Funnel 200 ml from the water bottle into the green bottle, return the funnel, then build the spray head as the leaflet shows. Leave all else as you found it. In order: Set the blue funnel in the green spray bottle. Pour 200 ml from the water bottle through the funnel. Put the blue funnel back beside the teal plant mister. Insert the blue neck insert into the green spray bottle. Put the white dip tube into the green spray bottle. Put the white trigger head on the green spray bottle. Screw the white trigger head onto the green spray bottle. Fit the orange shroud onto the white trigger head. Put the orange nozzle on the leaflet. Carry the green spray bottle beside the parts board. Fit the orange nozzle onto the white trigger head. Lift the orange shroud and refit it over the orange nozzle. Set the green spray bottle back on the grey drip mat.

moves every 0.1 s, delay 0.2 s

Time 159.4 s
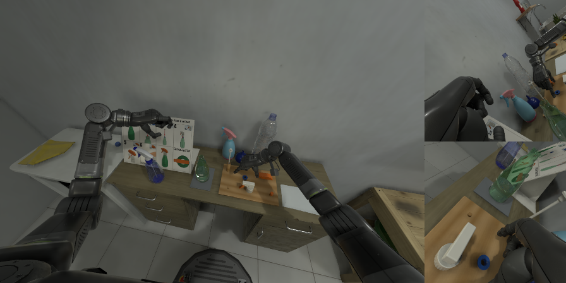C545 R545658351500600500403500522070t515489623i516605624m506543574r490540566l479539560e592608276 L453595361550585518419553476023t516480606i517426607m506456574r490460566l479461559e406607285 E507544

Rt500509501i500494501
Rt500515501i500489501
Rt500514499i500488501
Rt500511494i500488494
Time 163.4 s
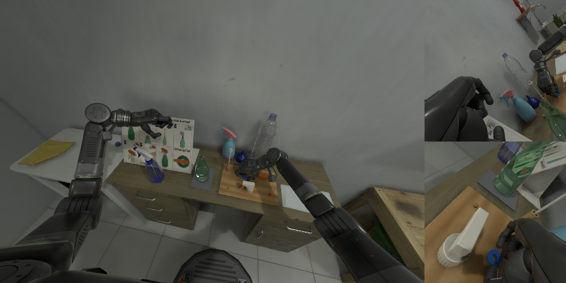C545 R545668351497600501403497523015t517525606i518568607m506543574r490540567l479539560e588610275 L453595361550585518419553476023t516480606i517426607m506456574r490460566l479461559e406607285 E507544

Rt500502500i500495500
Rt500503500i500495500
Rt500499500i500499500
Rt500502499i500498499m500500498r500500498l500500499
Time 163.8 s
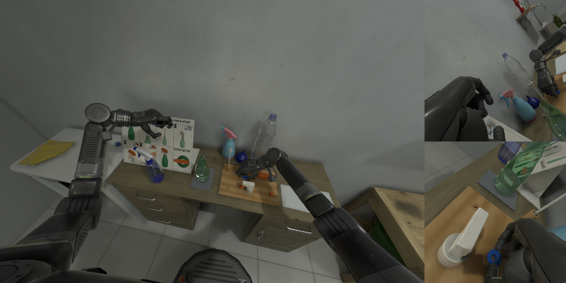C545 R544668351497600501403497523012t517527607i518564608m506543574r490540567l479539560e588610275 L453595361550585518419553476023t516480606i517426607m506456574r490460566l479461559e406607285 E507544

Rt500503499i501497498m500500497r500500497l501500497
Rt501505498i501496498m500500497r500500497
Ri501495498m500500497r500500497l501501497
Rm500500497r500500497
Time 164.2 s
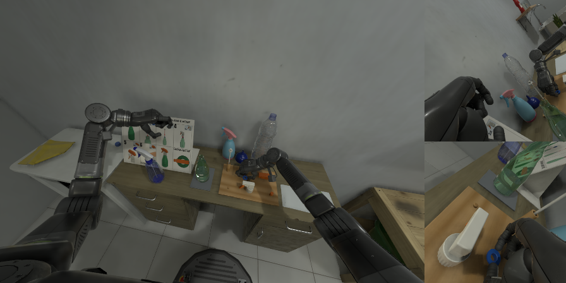C545 R545668351497600501403497523011t517528607i518564608m506543572r490540564l479539557e588610275 L453595361550585518419553476023t516480606i517426607m506456574r490460566l479461559e406607285 E507544

Rt500503499m500500497r500500497l500500498
Rt499503499m500500497r500500497l500500498
hold
Rm500500497r500501498l500501498
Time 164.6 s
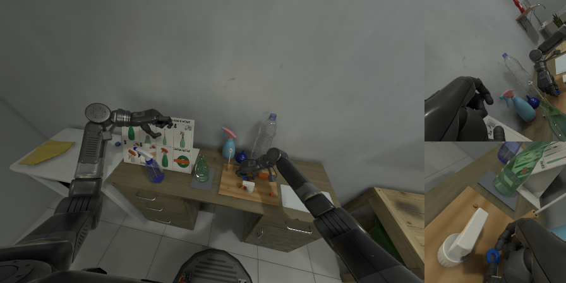C545 R545668351497600501403497523011t518528607i518564608m506544568r490540560l479540555e588610275 L453595361550585518419553476023t516480606i517426607m506456574r490460566l479461559e406607285 E507544

hold
hold
R501498499m500501499r499501499l500501499
R501496499
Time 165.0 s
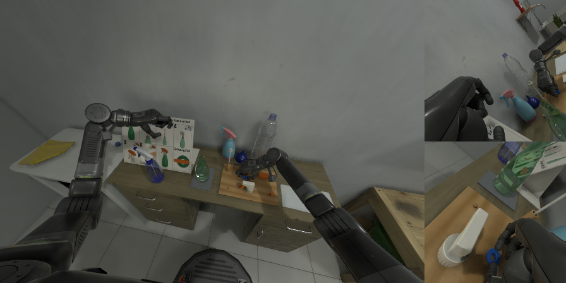C545 R545668351497600501403497523011t518528607i518564608m506544565r491541558l479541553e588610275 L453595361550585518419553476023t516480606i517426607m506456574r490460566l479461559e406607285 E507544

R500493499
R500492499
R501491500
R501492500
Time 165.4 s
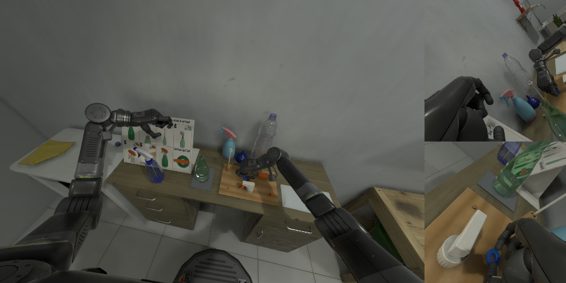C545 R544666351497600501403497523011t517528607i518564608m506545564r490542558l478541552e589610275 L453595361550585518419553476023t516480606i517426607m506456574r490460566l479461559e406607285 E507544

hold
R500497499
hold
hold
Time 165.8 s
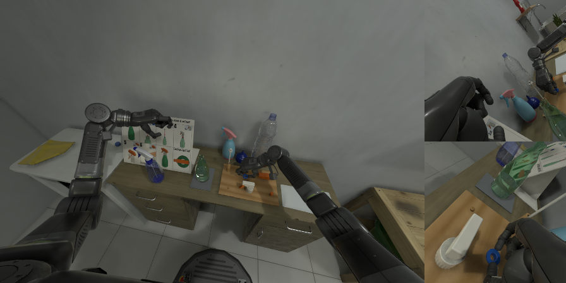C545 R545664351497600501403497523011t517528607i518564608m506545564r490542558l478541552e590610275 L453595361550585518419553476023t516480606i517426607m506456574r490460566l479461559e406607285 E507544

hold
R501485499
R500470498
R495458495
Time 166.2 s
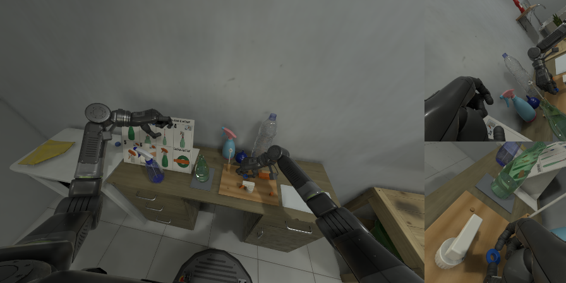C545 R545662351497600501403497523011t517528607i518564608m506545564r490542558l478541552e590609275 L453595361550585518419553476023t516480606i517426607m506456574r490460566l479461559e406607285 E507544

R489456490500502500500
R480459483501503500500
R473464478501505499500
R467469477501505499500e503501497
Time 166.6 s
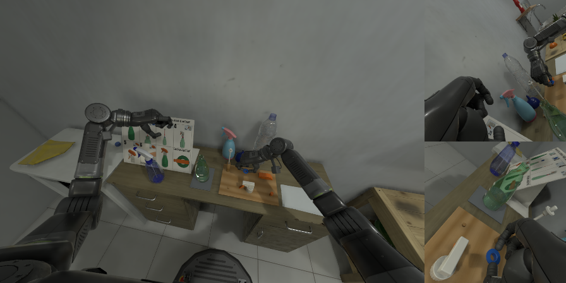C545 R540646348498600502403497525011t517528607i518564608m506545564r490542558l478541552e595608274 L453595361550585518419553476023t516480606i517426607m506456574r490460566l479461559e406607285 E507544

R464470480501504500500
R461471487501503501500
R458473495501501501500
R456477505501499501500
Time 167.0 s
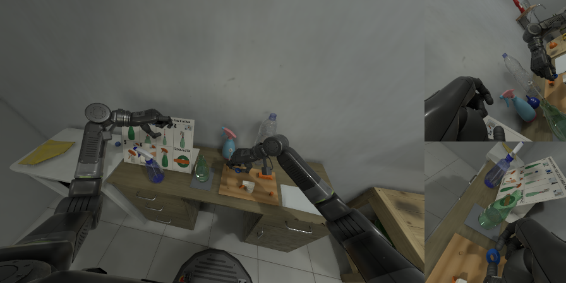C545 R526634341498600504405497531011t517528607i518564608m506545564r490542558l478541552e594608274 L453595361550585518419553476023t516480606i517426607m506456574r490460566l479461559e406607285 E507544

R456480512501498501500
R457482517501497502500
R458483519501496502500
R459484519501496502500
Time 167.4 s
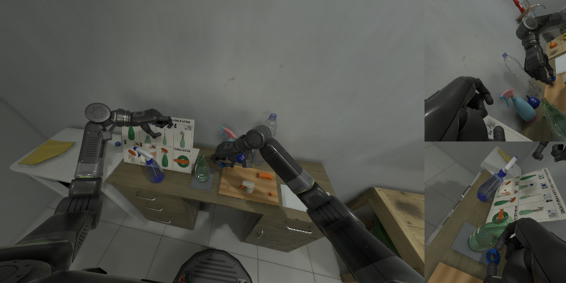C545 R508625345497600505404496529011t517528607i518564608m506545564r490542558l478541552e581605284 L453595361550585518419553476023t516480606i517426607m506456574r490460566l479461559e406607285 E507544

R463486517501497502500
R468491514501497501500
R475497511501497501500
R485505507
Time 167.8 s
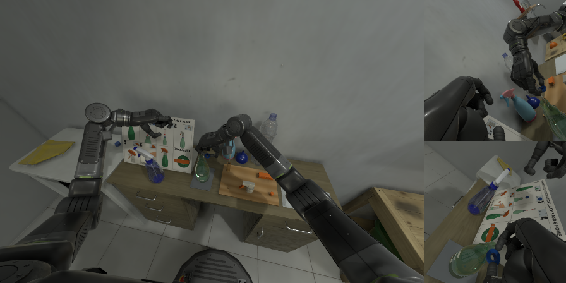C545 R494621352495600505403494525011t517528607i518564608m506545564r490542558l478541552e571600291 L453595361550585518419553476023t516480606i517426607m506456574r490460566l479461559e406607285 E507544

R494510503
hold
R501502499
hold
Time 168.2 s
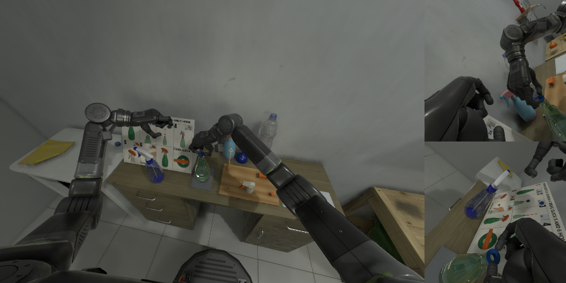C545 R488623354494600505403493522011t517528607i518564608m506545564r490542558l478541552e564598293 L453595361550585518419553476023t516480606i517426607m506456574r490460566l479461559e406607285 E507544

hold
hold
R501500498501500498500
R501500498502500497500
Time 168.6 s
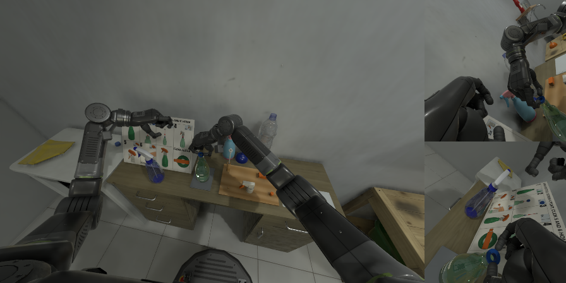C545 R488624355494600505403493522011t517528607i518564608m506545564r490542558l478541552e564598293 L453595361550585518419553476023t516480606i517426607m506456574r490460566l479461559e406607285 E507544

R500500498
R500500499
hold
R501500499
